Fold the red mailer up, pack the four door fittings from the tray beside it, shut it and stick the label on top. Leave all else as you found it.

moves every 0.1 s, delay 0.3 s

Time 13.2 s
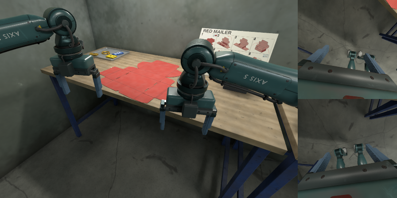C535 R524575324500600501599500483110e592537295 L444564354500600499599500483110e392519300 E509535

hold
B500501500
B502503499
B503506498
B505509496
B507512495
B509514494
B510517493
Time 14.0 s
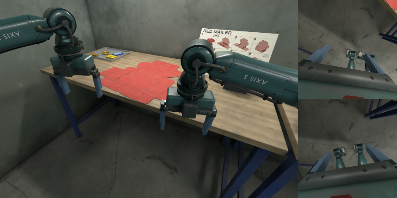C535 R524575324500600501599500483110e592537295 L444564354500600499599500483110e391519301 E509535

B511520492
B512523491
B514525490
B516527489
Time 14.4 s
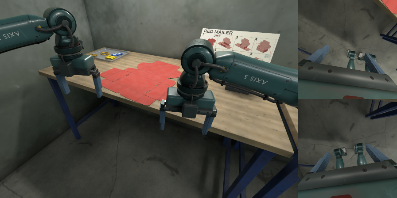C535 R524575324500600501599501483110e591537296 L444564354500600499599500483110e391519302 E509535

B517529489
B518531488
B519533487
B520534486
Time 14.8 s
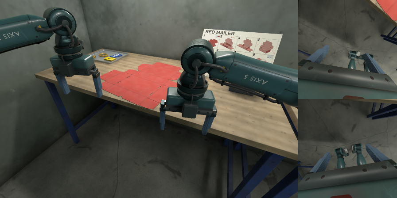C535 R524575324500600501599500483110e591537296 L444564354500600499599500483110e391519302 E509535

B520536486
B521537485
B522538485
B523539484
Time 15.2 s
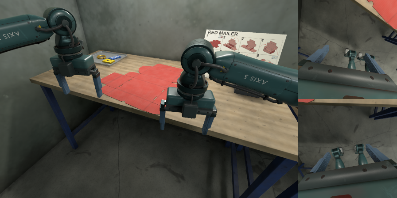C535 R524575324500600501599500483110e591537296 L444564354500600499599500483110e390519302 E509535

B523540484
B523540484
B523540484
B523539484
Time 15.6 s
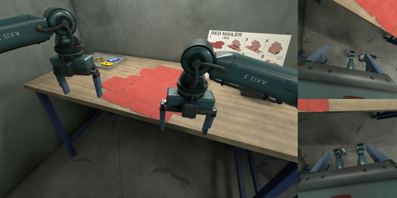C535 R524575324500600501599500483110e591537296 L444564354500600499599500483110e390519303 E509535

B523539485
B523539485
B522539485
B521537485
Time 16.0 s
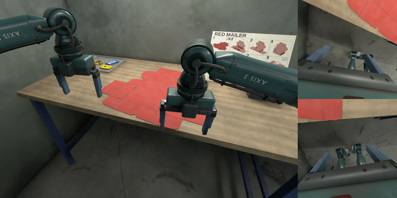C535 R524575324500600501599500483110e591537296 L444564354500600499599500483110e390519303 E509535

B521536485
B520535486
B519534487
B518532487
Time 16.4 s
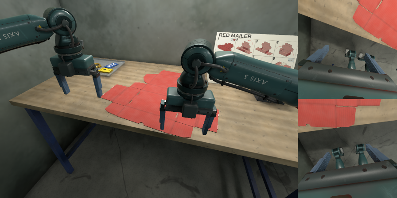C535 R524575324500600501599500483110e591537296 L444564354500600499599500483110e391519302 E509535

B517529488
B516527489
B515526490
B514524491
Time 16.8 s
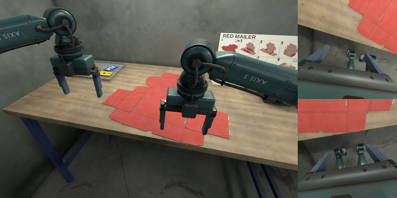C535 R524575324500600501599500483110e591537296 L444564354500600499599500483110e391519302 E509535

B512521492
B510518493
B508515493
B507512495
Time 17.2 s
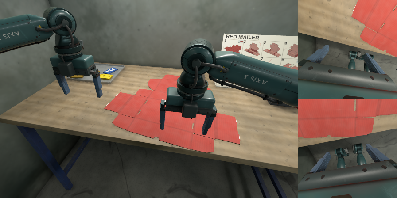C535 R524575324500600501599500483110e592537295 L444564354500600499599500483110e391519301 E509535

B506510496
B504507497
B502504498
hold
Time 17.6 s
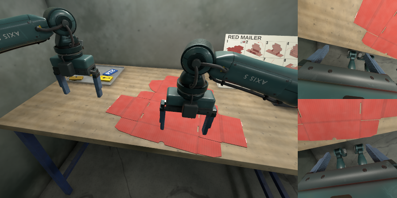C535 R524575324500600501599500483110e592537295 L444564354500600499599500483110e391519301 E509535

hold
hold
E497505
E484522
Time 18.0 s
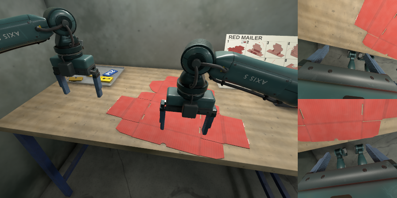C535 R524575324500600501599500483110e592537295 L444564354500600499599500483110e392519300 E509535

E469542
E462552
E469542
hold
hold
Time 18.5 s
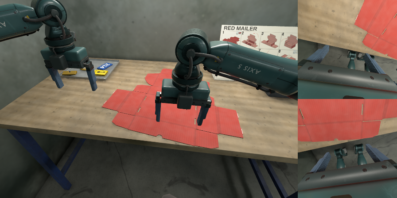C541 R517573327500600501600500490110e587535303 L435562350500600499600500490110e387518293 E505541

hold
hold
hold
hold
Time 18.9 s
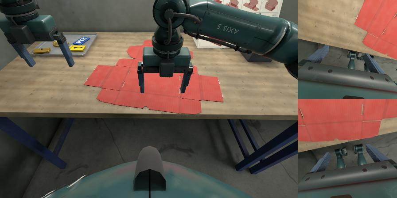C547 R509572330500600501600500499110e581533312 L425560346500600499600500499110e382516285 E500548

R512500510503503500460e513490495 L504502510502493498460
R523501520506506500460e523488491 L508504520504486495460
R529500524507507501460e524494490 L510505524504483494460
R528501524507507501460e522498490 L509506524505483494460
R528501524507507501460e521501490 L509506523505483495460
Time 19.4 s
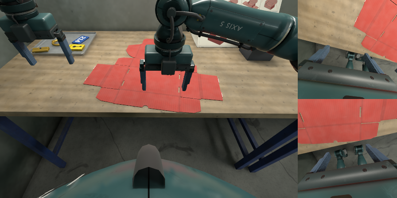C547 R514572334500600505600501494100e585530310 L427561350503600502600496509097e383516287 E500548

R528500524508507500460e519500490 L509505523505482495460
R528500524508507500460e518501490 L509505524505483495460
R528500524508507500460 L508505524505483494460
R528500524507507501460 L508504524505483494460
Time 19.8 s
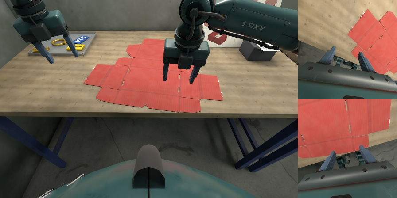C547 R526572345500599516599503484064e594530306 L431564360510599511593487534061e386517291 E500548

R528501524507507501460 L508505524505483495460
R529501524507507500463 L509505525505483495466
R528500524508507500500 L509505524505483494500
R528500524508507501500 L508504524505483494500
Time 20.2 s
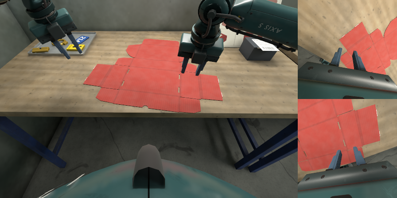C547 R538572355501596526597506475028e601531301 L435566371514597520581477555025e389518294 E500548

R529500524508508501500e512507491 L507504524505483495500
R529500524507508500500 L508505524505483495500
R528501524507507500500 L508505524505483494500
R527504524507506501500 L507506524505483494500
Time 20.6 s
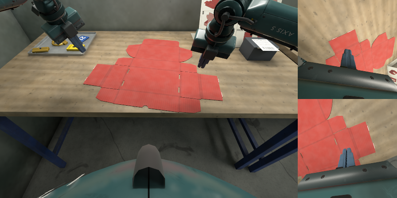C547 R551572365503593537593510465000e606533297 L438568381515594530562467571000e393520298 E500548

R526507524507506501500 L507506525505483495500
R522513524506505500500 L508509526505483495500
R518519522505504500500 L508514528505483495500
R512525520503503500500 L508524530504485495500
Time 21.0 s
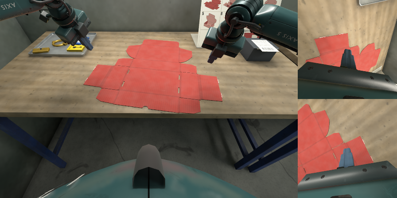C547 R563574375507589545589515457000e609536295 L442571391513591540539458582000e399521303 E500548

R507528518 L507533531504488496500
R503530515 L505540528502493498500
R502528513 L504541522
R502518508 L503528513
